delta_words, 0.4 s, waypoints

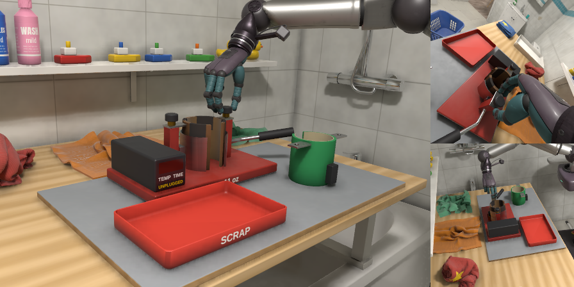R 31 164 932, 1 100 1, -71 2 -70, 37, tips 16 21 124, 23 73 125, 7 72 125, -10 41 61, -22 40 56. Camera 324, 1 26 96, 100 -4 0

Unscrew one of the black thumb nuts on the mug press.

R right 2 down 2 near 1 cw 54 close 1t500500500i500499500m500500501r500500503l500500502
